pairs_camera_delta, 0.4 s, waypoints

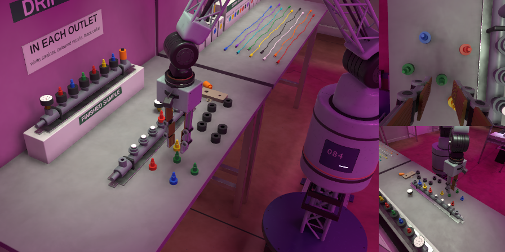R -40 55 1345, -4 80 59, -83 -36 42, 41. Base. Camera 919, 4 -81 -59

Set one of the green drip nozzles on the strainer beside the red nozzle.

position x=-2 y=+44 z=+33 rotation rx=-0.5 ry=+0.0 rz=-0.1 | base forward=+0 left=+0 turn_left=+0.0
